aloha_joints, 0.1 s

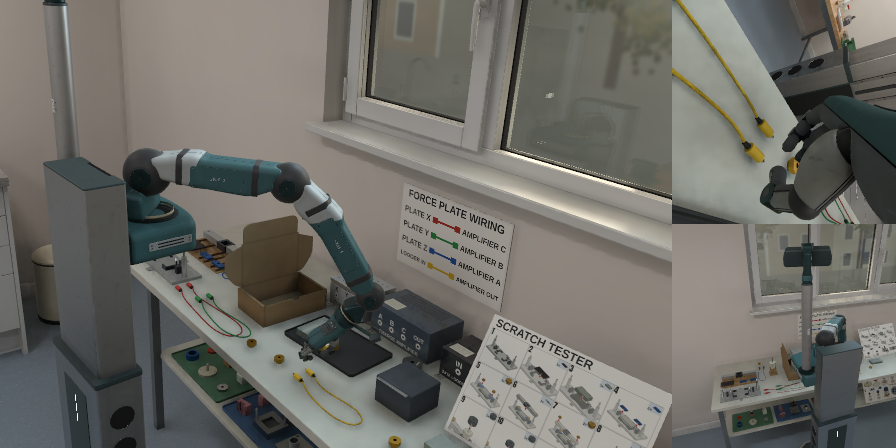R joints 45 84 65 73 141, 369 -291 50, 13 40 -91, -97 25 -3, 11, tips 18 28 106, 18 66 108, 6 44 74. Torso joints 872. Base. Camera -642 -1431 1012, 64 69 -36, 75 -66 6
[0.778, 1.469, 1.134, 1.277, 2.462, 0.12, 0.018, 0.028, 0.106, 0.018, 0.066, 0.108, 0.006, 0.044, 0.074, 0.872, 0.000, 0.000, 0.000]

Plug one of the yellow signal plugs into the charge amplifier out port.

[0.779, 1.475, 1.136, 1.268, 2.461, 0.12, 0.018, 0.028, 0.106, 0.018, 0.066, 0.108, 0.006, 0.043, 0.074, 0.872, 0.000, 0.000, 0.000]
